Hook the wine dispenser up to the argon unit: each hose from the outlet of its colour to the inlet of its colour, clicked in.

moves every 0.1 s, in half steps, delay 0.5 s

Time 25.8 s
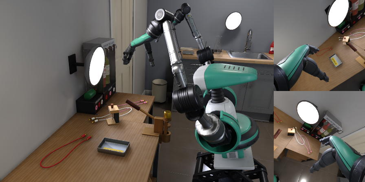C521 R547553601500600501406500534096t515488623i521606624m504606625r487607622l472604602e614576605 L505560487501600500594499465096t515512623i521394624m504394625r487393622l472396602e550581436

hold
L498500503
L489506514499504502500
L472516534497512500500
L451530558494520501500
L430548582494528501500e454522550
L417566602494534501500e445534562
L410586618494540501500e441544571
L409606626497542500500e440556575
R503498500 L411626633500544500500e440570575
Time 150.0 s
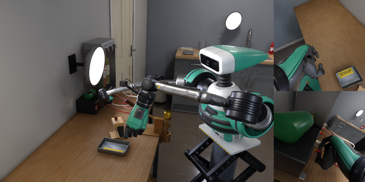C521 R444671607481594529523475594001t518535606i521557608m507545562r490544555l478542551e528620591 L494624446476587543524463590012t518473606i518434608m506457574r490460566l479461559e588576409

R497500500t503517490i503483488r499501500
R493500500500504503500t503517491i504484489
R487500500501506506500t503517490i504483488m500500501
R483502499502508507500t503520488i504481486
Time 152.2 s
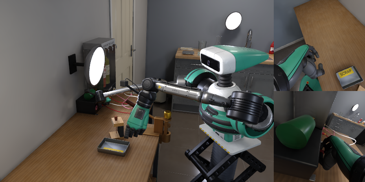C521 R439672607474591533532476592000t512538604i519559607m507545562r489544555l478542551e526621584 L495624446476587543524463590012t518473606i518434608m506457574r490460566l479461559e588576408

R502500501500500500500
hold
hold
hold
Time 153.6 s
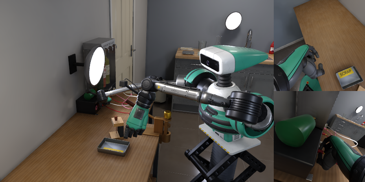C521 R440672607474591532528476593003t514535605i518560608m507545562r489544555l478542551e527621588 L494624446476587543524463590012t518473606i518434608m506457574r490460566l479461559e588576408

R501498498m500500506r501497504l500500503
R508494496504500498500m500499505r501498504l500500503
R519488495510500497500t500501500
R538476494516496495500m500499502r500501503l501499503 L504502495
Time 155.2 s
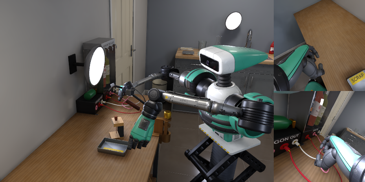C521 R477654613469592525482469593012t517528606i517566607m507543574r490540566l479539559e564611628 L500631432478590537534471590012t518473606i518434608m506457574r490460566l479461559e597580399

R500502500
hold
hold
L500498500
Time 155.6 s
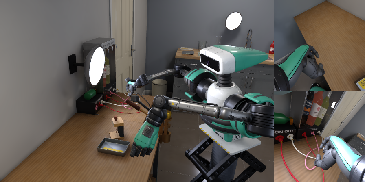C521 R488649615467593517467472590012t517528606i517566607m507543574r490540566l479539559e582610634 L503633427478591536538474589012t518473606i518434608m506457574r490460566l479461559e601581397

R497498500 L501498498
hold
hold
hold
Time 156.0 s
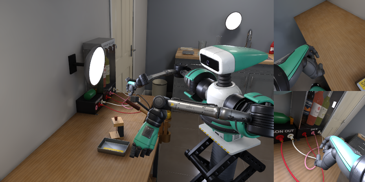C521 R488650615468593516467473590012t517528606i517566607m507543574r490540566l479539559e582610634 L503634427478591535537474589012t518473606i518434608m506457574r490460566l479461559e601581397

R502494501e500488500 L502494501499500502500e498510496
R502482501e500460500 L502480501e496526489
R502464501e500434500 L502460501e493534487
R503448500499500502500e500420500 L503446500e490528490
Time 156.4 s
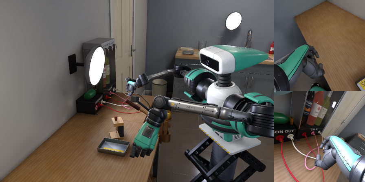C521 R487650615468593516467473590012t517528606i517566607m507543574r490540566l479539559e581610634 L503634427478591535537474589012t518473606i518434608m506457574r490460566l479461559e601581397

R501442498e500420500 L503442500e491516498
R502448501e498428499 L501452498e492506504
R500458500e496438499 L500460500e494500505
R498460499e496438499 L497462500e491504508
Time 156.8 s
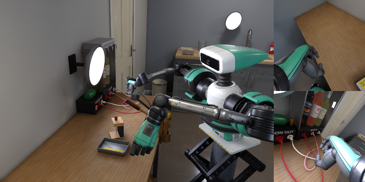C521 R487646615468593517467473590012t517528606i517566607m507543574r490540566l479539559e582603634 L503629428478591535538475589012t518473606i518434608m506457574r490460566l479461559e600585395

R497462500501500498500e494436498 L497464500e489510512
R499474502e492442497 L498478499e490520513
Re494462495 L500494500e489530512
R498500499 L498502499e494522505
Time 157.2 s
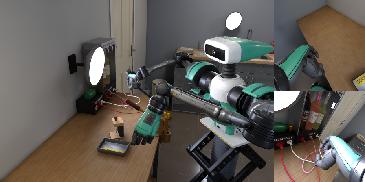C521 R488635615468593516467473591012t517528606i517566607m507543574r490540566l479539559e581588634 L503619427478591535538475589012t518473606i518434608m506457574r490460566l479461559e598587395

Le496516502
L497496500500500500500
R502496501
B501499500
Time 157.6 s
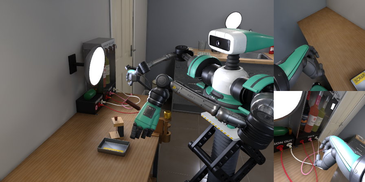C521 R487629615468593516467473590012t517528606i517566607m507543574r490540566l479539559e580577633 L503613427478591535538475589012t518473606i518434608m506457574r490460566l479461559e597590397

B500495495
B500489486
B500482476
B500475467
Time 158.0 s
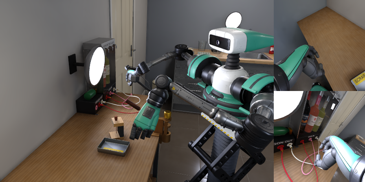C521 R487630615468593516467473590012t517528606i517566607m507543574r490540566l479539559e580577633 L503614427478591535538475589012t518473606i518434608m506457574r490460566l479461559e596592398

B499468458
B499462450
L502496504 B499457443
B498452436
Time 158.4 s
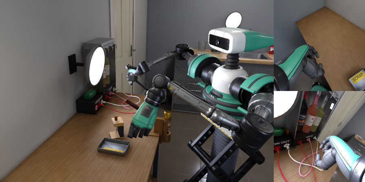C521 R490629623469593518470473591012t517528606i517566607m507543574r490540566l479539559e583577638 L499614434479591536541474588012t518473606i518434608m506457574r490460566l479461559e590592402

B497447430
B497444425
B496441422
B496439419
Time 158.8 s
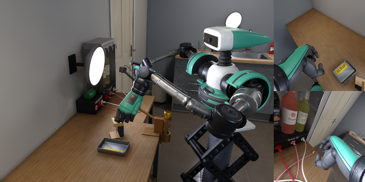C521 R501630655472593522483473595012t517528606i517566607m507543574r490540566l479539559e596577657 L485614467484591538552474581012t518473606i518434608m506457574r490460566l479461559e572592422

B496438418
B496438417
B496438418
B497439420
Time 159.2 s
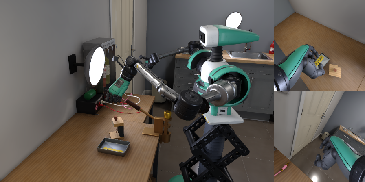C521 R528630700477593527503473596012t517528606i517566607m507543574r490540566l479539559e621577682 L472614519493591541568474569012t518473606i518434608m506457574r490460566l479461559e548592457

B497442423
B497445426
B497449431
B498453437
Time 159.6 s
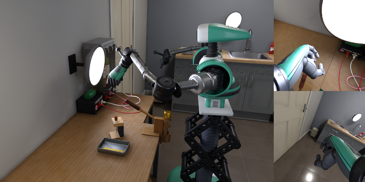C521 R568630742484593531525473593012t517528606i517566607m507543574r490540566l479539559e654577703 L472614580503591541582475551012t518473606i518434608m506457574r490460566l479461559e532592502

B498458445
B499464452
B500470460
B500477469
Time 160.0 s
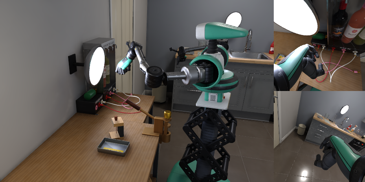C521 R612630772490594534544473586012t517528606i517566607m507543574r490540566l479539559e688577715 L484614633511591540591475533012t518473606i518434608m506457574r490460566l479461559e526592544

B500483478
B500491488
hold
hold
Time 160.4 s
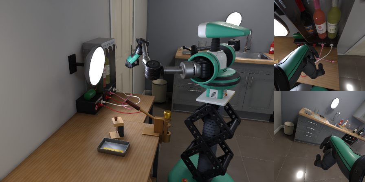C521 R645630786495594535556473579012t517528606i517566607m507543574r490540566l479539559e712577719 L499614667516591538595475520012t518473606i518434608m506457574r490460566l479461559e527592573

hold
hold
hold
hold
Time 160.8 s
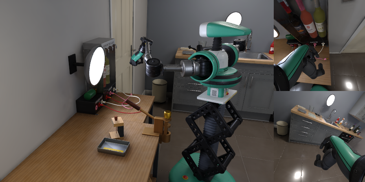C521 R655630789497594535559473576012t517528606i517566607m507543574r490540566l479539559e719577719 L504614676518591537596475516012t518473606i518434608m506457574r490460566l479461559e528592581

hold
hold
L495516496500502503500
L492536497499506504500
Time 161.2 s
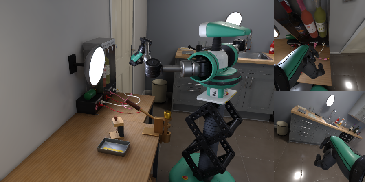C521 R654630789497593536559473576012t517528606i517566607m507543574r490540566l479539559e718577719 L503614675518591537595475516012t518473606i518434608m506457574r490460566l479461559e528592581

L486570495498510509500
L478594493500512513500
L473612489499514514500
L473616489499516517500e507536468
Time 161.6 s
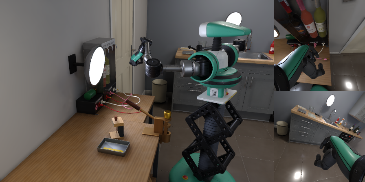C521 R654630789497593535559473576012t517528606i517566607m507543574r490540566l479539559e719577719 L503615675518591537596475515012t518473606i518434608m506457574r490460566l479461559e528592581

L473620489499516517500e509534469
L473620489499516517500e509536474
L474616491499516514500e511536483
L477608490499514514500
